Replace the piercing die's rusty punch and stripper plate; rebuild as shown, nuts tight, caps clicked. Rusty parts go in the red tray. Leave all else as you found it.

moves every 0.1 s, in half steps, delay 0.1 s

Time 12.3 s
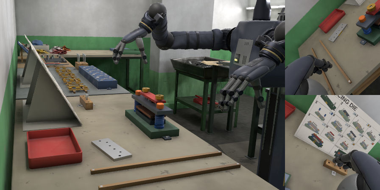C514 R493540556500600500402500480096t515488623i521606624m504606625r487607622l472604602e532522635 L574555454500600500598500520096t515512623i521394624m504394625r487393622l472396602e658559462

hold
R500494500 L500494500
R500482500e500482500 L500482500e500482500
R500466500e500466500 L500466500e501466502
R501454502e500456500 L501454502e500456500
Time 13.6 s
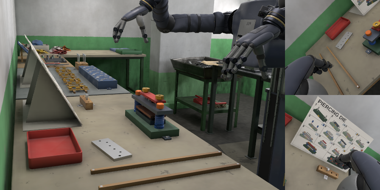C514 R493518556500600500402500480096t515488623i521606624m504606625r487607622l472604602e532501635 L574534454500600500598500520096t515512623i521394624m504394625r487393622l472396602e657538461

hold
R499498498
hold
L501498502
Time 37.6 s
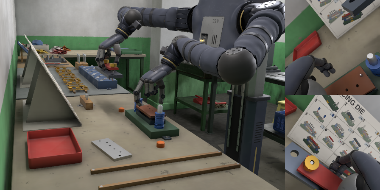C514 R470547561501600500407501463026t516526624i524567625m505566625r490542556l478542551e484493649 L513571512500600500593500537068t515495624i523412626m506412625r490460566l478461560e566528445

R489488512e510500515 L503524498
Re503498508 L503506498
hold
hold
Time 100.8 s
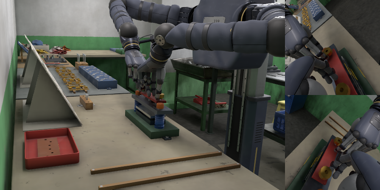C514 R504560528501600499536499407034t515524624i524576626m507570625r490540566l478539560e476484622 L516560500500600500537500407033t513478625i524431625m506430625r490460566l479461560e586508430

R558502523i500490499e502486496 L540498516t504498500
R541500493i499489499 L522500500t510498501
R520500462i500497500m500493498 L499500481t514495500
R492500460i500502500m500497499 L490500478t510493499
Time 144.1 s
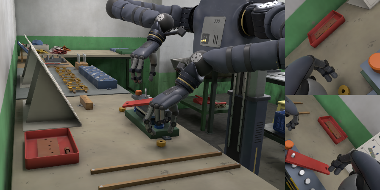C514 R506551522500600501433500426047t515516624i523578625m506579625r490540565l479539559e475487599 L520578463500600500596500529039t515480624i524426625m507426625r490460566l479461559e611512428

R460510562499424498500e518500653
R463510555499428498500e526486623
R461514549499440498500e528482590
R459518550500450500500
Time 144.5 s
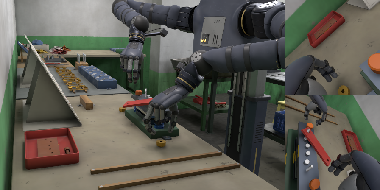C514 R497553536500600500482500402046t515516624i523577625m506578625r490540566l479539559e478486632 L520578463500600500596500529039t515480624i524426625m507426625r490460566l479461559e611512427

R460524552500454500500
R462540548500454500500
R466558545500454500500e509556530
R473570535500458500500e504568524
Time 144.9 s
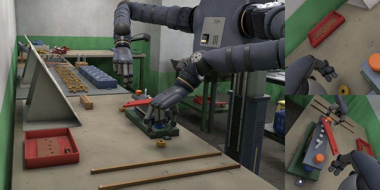C514 R489561546500600500517500402046t515516624i523577625m506578625r490540566l479539559e482487645 L520578463500600500596500529039t515480624i524426625m507426625r490460566l479461559e611512427

R482574527500466500500e499552506
R489564515500482500500
R496550508
R499528503501498502500
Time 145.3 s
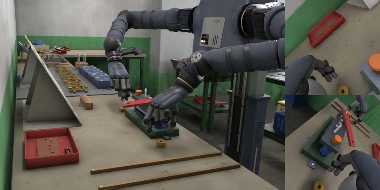C514 R485576551500600500536500407046t515516624i523577625m506578625r490540566l479539559e483499647 L520578463500600500596500529039t515480624i524426625m507426625r490460566l479461559e611512427

R500508500
hold
hold
hold
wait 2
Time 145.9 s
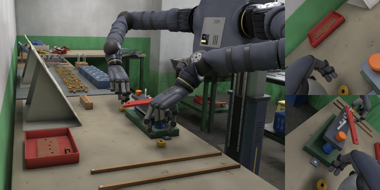C514 R485578552500600500537501407046t515516624i523577625m506578625r490540566l479539559e482500646 L520578463500600500596500529039t515480624i524426625m507426625r490460566l479461559e611512427

hold
R500514500i500499500 L501514502
R501528502t501509499i500495499m500495499r500500499l500500499 L502528503
R501532502t500503500i500497500m500497500r500500501l500500501 L501532502
R500528500498500501500t500509499i500495499m500495499r500500499l500500499 L501528502
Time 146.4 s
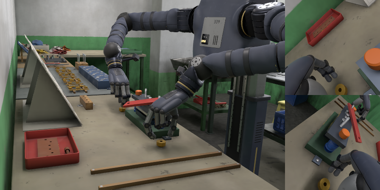C514 R486582552500600501537501407039t515520624i523574625m506575625r490540565l479539559e482502645 L521582463500600500596500529040t515480624i524426625m507426625r490460566l479461559e611513428

R502526499t501518496i499490499m500491498r500500497l500500498 L501524502
R501522502t500497500i500501500m500501500r500500501l501500500 L501522502
Rr500500502l500500501 L500512500
R501504502t499487503i501506501
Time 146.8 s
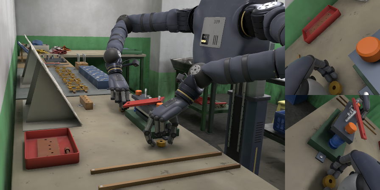C514 R486587552499600500537500407029t515527623i523571625m506571624r490540565l479539559e482505644 L521587464500600500596500529040t515480624i524426625m507426625r490460566l479461559e610516428

R500500500t500495501
Rt500499500
Rt500507500i500496500m500497501 Lt500496500i500505500m500504500
R501502497t500506500i500494500m500496501 L500502500t500495500m500505500
R502502496t500505500i500494500m500495500 Lt500495500i500505500m500505500
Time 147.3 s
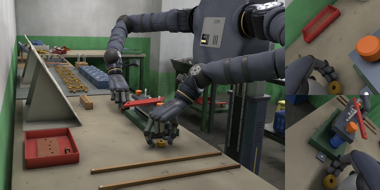C514 R486587552499600500537500407039t515520624i524574626m506574625r490540566l479539559e482505644 L521587463500600500596500529038t515480624i524427625m507427625r490460566l479461559e610516428

Rt500505500i500494500m500494500 L500502500t500496500i500506500m500505500
R502500499i500494500m500494500 Lt500496500i500505500m500505500
Rt500504500i500494500m500495500 Lt500496500i500506500m500505500
Rt500504500i500494500m500494500 Lt500496500i500506500m500505500
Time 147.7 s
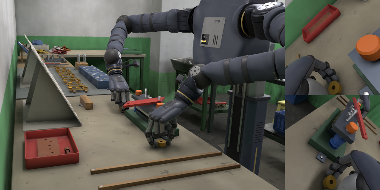C514 R486587551499600500537500407025t515527624i524566626m506567626r490540566l479539559e482505644 L521587463500600500596500529025t515474624i524435626m507434625r490460566l479461559e610516428

Rt500500499i500499500m500494500 Lt500501500i500501500m500502500
Rt500503499i499497499m500498499 Lt500493499i499503499m500502499
Rt501511497i499494498m500497498r500500498l500500499 Lt501486496i499506498m499505498r500500497l500500498
Rt501515497i499493498m500496498r500500497l501500497 Lt502481494i499508497m499507497
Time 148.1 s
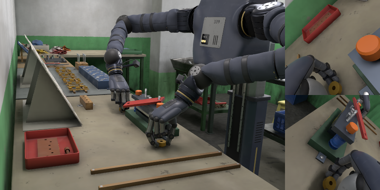C514 R486587551499600500537500407022t515526624i524563626m506563626r490540566l479539559e482505644 L521587463500600500596500529022t515474625i524437626m507436626r490460566l479461559e610516428

Rm500496498 Li499509497r500500497l501500497
R500498500i499493498m499495498r500500497l501501497 L500496500t502483495i498511497m500509497r500500497
R500482500r500500497 L500482500l501499498
R502462499r500500497l500500498e501476504 L500462500r500500497l500500498
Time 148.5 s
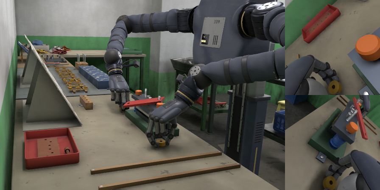C514 R486587551499600500537500407020t514528624i524563626m506563625r490540563l479539556e482505644 L521587464500600500596500529019t515471624i524436626m506437625r490460562l479461556e610516428

R505438494500498500500m500495498r500500497l500500498 L500438507
R511422488500490500500 L501418519r500499497l500500498
R518418480502466499500t502513497r500501497l500501498 L500412532
R525422473502444499500 L499416544502498499500t501484496i498510497m500507497r500499498l500499498
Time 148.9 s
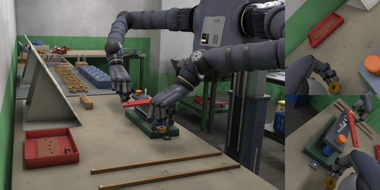C514 R487575550499600500540500408020t514528624i524563626m506563625r491540559l479540554e482499645 L521574465499600500596501529019t515471624i524437626m506437625r490460559l479460554e611511427

R533430463499434498500t502514496i498492498m500494498l500501498e473482436 L497424558502496499500t502483495m500508497e450478498
R538436457499432498500t502516495i498491497m500494497r499501498 L497434570r499499499
R536450458502432499500t503518495i498490497m500493497l500501499 L497446580499496498500t502482495r499499499l500499499
R534466462500430500500r499501499e480494404 L497460587499496498500
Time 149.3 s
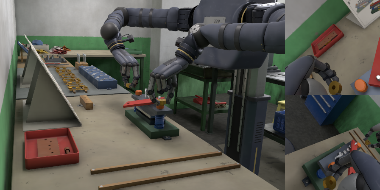C514 R494559542500600499577500436020t515529624i524563626m506563625r490541557l479541552e477495632 L521557478499600500595500531019t515472624i524437626m507437625r490459557l479460552e602507427

R534476465500428500500r500502499e486494403 L496474583500496500500
R534480462500428500500t502517495i498489497e492496394 L498490572500496500500r500498499
R534482462500428500500e499496393 L499512544
R533484463500430500500e506498396 L501528519
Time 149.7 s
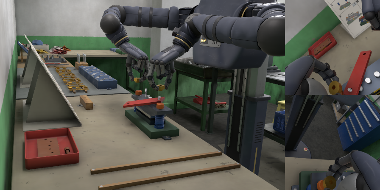C514 R502553534500600499599500487019t515529624i524563626m506563625r490543556l478542551e473494611 L520551496500600500594500534019t515471624i524437626m507437625r490458556l478459551e581508432

R529494468501440502500e510502413 L503522505502500499500t501485496i499509497m499506497
R525504476500456500500e511504432 L501508502t501487497i499508498m499505498
R515520487500478500500e508508463 Lm500505498
R507530495500494500500
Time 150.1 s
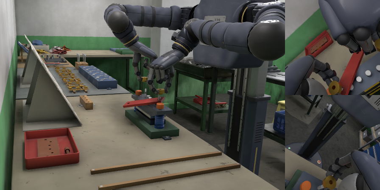C514 R508551526500600500595500532019t515529624i524563626m506563625r490543556l478542551e475494592 L521556498500600500594500534020t515472624i524437626m506437625r490457556l478459551e579510433

R502522499
hold
hold
hold
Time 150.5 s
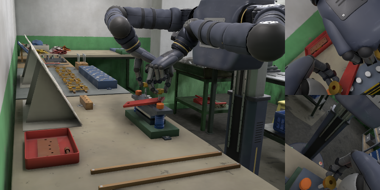C514 R509555526500600500594500534019t515529624i524563626m506563625r490543556l478542551e476497590 L520555498500600500594500534020t515472625i524437626m506437625r490457556l478459551e578511433

R502502499506500501500 L501504497502500503500
R502508499510500500500 L499510498503500505500
R502512499508500502500 L501512497
R502512499 L501510497
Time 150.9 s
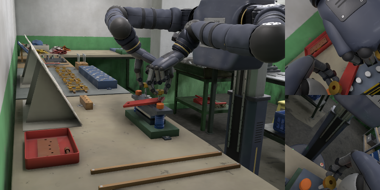C514 R509556526500600504594499534019t515529624i524563626m506563625r490543556l478542551e476497588 L520557498498600502594501534020t515472625i524437626m506437625r490457556l478459551e580512432

L500506500
R501502502 Lt501486496i499508497
R500500500
R500500500
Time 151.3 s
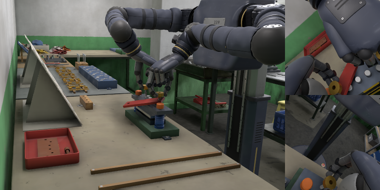C514 R509558526500600505594499534019t515529624i524563626m506563625r490543556l478542551e476498587 L520558498498600502594501534020t515472625i524437626m507437625r490457556l478459551e581513432

hold
hold
R500488500 L501488502
R499478503 L500474500
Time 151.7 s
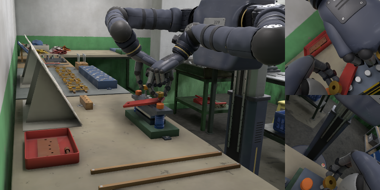C514 R509558526500600505594499534019t515529624i524563626m506563625r490543556l478542551e476498587 L520558498498600502594501534020t515472624i524437626m507437625r490457556l478459551e581513432

R496474512 L499462496
R491476526 L500458486
R478486552502500499500e489488551 L501480456500502500500
R469498575e487490572 L501510424499504498500
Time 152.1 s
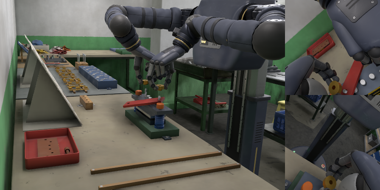C514 R508553528499600505594499534019t515529624i524563626m506563625r490543556l478542551e476496590 L520551496498600502594501534020t515472624i524437626m507437625r490457556l478459551e582509431

R467500586e489498586 L504532410499504498500
R465502587500500500500e494500589 L505546412499504498500t502484495i498509497m499507497
R464502588e500498588 L504560422499504498500t502483495i498510497
R465500583e505496584 L501570431497504499500t502482495m500508497
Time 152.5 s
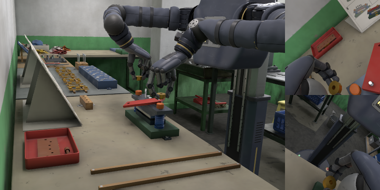C514 R501553546500600505594498534019t515529624i524563626m506563625r490543556l478542551e473494608 L520557478500600501595500531020t515472624i524437626m506437625r490457556l478459551e601508427

R474500564e506498561 L502580443
R482500544 L501586453500502500500
R492500520 L503584469
R498500504 L503576486
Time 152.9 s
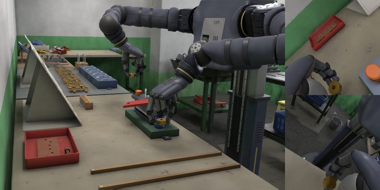C514 R495553561500600505594498534019t515529624i524563626m506563625r490543556l478542551e475494623 L520574465500600500596499528019t515471624i524437626m507437625r490457556l478459551e611512427

L501554497
L500534500
L499516503t502485496i498509497m499506497
R501500502 L499504503t502488497i498508498m499505498
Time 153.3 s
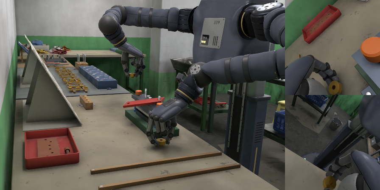C514 R495553562500600505594498534019t515529624i524563626m506563625r490543556l478542551e475494623 L521587463500600500596499528019t515471624i524437626m507437625r490457556l478459551e611517428

hold
Lt501487497
hold
Rt501517495i498489496m499494498
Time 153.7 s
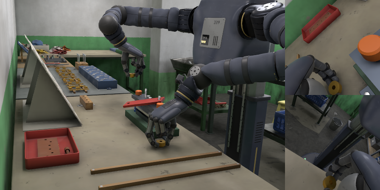C514 R495553562500600505594498534019t515529624i524563626m506563625r490543556l478542551e475494624 L520588463500600500596500528020t516472625i523437626m506437625r490457556l478459551e611517428

hold
L502502499
hold
hold
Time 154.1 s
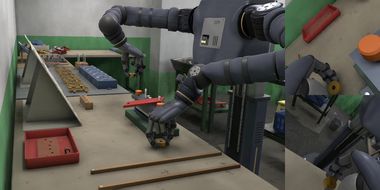C514 R495553562500600505594498534019t514529624i524563626m506563625r490543556l478542551e475494624 L520588463500600500596500528020t516472625i523437626m506437625r490457556l478459551e611517428

L502502499t500493498i500504499m500502499
L502504499t500501500i500501500m500501500
Lt500502500i500498500m500499500
Lt500503500i499497500m500497500
Lt500503500i499496500m500496500
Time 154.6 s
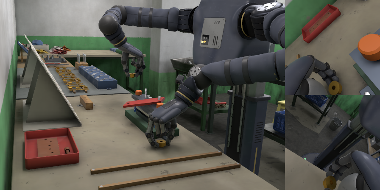C514 R495553562500600505594498534019t514529624i524563626m506563625r490543556l478542551e475494624 L521588463500600500596500528023t515474625i524436626m506436625r490457556l478459551e611517428

L502498499t500507500i500490500m500492500r500501502l500501502
L502480499t500513499i500485499m500488500r500502505l500501504e501486497
L498454501t500509500i500487499r500501504l500501503e499476496
L497428507t500504500i500495500r500503504l501501505e499470496
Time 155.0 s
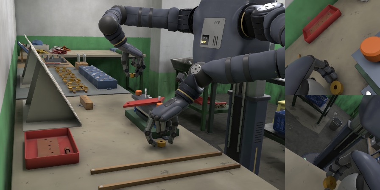C514 R495553562500600506594498534019t514529624i524563626m506563625r490543556l478542551e475494624 L521585463500600500596500529044t515483624i523423625m506426625r490458559l478460554e611516428

L493412515500498500500t500499500i501501500r500502504
L488410525502488496500l501501504
L483416539503478491500i500502500r500500502l500500502
L476428553504470488500r500500502
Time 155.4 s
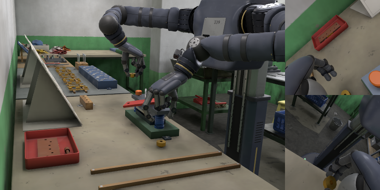C514 R495553562500600505594498534019t514529624i524563626m506563625r490543556l478542551e475494623 L519566467502600501594498535047t515484624i524422625m506422625r490460564l479461559e609510427

L471440566505466487500
L466458577507462485500e367490526
L464472585507458485500r500499501e360490541
L463478587506456484500e360490558
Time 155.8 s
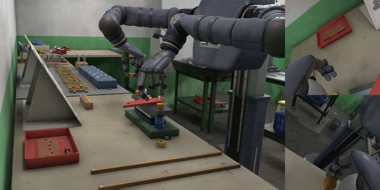C514 R495553562500600506594498534019t514529624i524563626m506563625r490543556l478542551e475494623 L513554482511599508580487558046t515484624i523423625m506422625r490460565l478461559e585508430

L464482585506456484500e375470562
L469490575507460485500e402454558
L477500558505466489500e431460548
R502498499 L487518534503482493500e462472529
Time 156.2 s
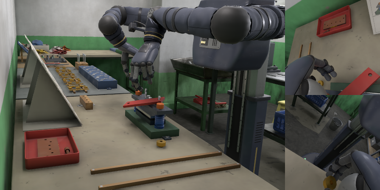C514 R495553562500600506594498534019t514529624i524563626m506563625r490543556l478542551e475494624 L506551500518597517556476579046t515484624i523423625m506422625r490460566l478461559e558502443

L495530513e485492513
L498522501
L500508500501500502500
hold
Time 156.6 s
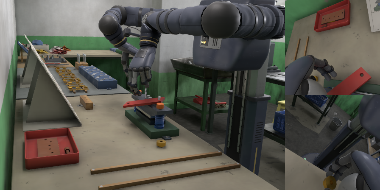C514 R495553562500600506594498534019t514529624i524563626m506563625r490543556l478542551e475494623 L505556503519596519551474582046t515484624i523423625m506422625r490460566l478461559e553500448

hold
L498510501494494492500e481488515
L497522502489490484500e467474533
L495526503486488480500e463470538
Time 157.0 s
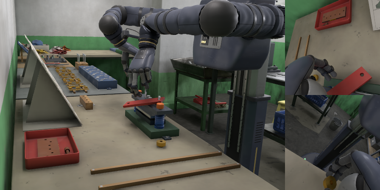C514 R495553562500600505594498534019t514529624i524563626m506563625r490543556l478542551e475494624 L505558503522596516548475584046t515484624i523423625m506422625r490460566l478461559e552499449

L498526504488488482500e466476538
L501524502492492488500e478488525
L506522501e491494511
L510524500e496498505
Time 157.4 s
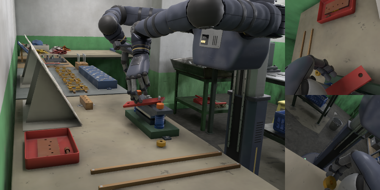C514 R494553562500600505594498534019t514529624i524563626m506563625r490543556l478542551e475494623 L505563504532594511539476589046t515484624i523423625m506422625r490460566l478461559e545494456

L508522502e496498505
L504512502e500496500
L502504503
L501500502
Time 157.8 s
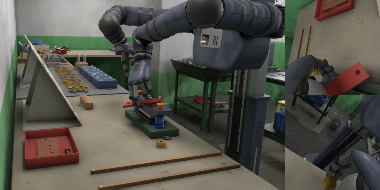C514 R495553562500600506594498534019t514529624i524563626m506563625r490543556l478542551e475494623 L506567504531594511539476589046t515484624i523423625m506422625r490460566l478461559e544493457

hold
Lt500496500i500504500m500504500
L500504500497500499500i500505500m500505500
L500506500496500501500t500496500i500505500m500505500
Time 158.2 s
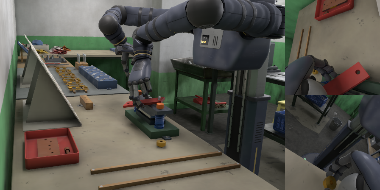C514 R495553562500600505594498534019t514529624i524563626m506563625r490543556l478542551e475494623 L507567504532594511539477589042t515482624i523425625m506424625r490460566l478461559e544493457

L500504500t500496500i500505500m500505500
Lt500496500i500505500m500505500
L502504499t500496500i501500500m500505500
Lt500495500i500499500m500499500
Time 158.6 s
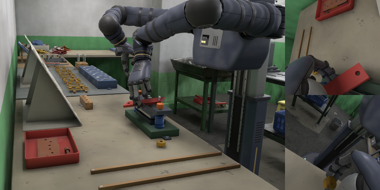C514 R495553562500600505594498534019t514529624i524563626m506563625r490543556l478542551e475494623 L506568504531595510539478589035t515480624i524430625m506430626r490460566l478461559e544493458

Lt500494500
hold
Rt503517495 L503504498t500493500
Lt500493500
L503502498498500504500t500492500
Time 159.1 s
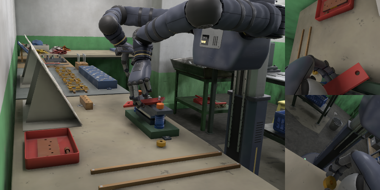C514 R495553562500600505594498534019t514529624i524563626m506563625r490543556l478542551e475494623 L506568505531594510539478589036t515479625i524428625m506428626r490460566l478461559e544493458

L503500498497500507500t501491499
L503500498497500509500t501490499
L502498499495502511500t502484496i499507499m500507498r500500499l501500499
L502498499495502511500t503473491i499514497m500513496r500500497l501500497
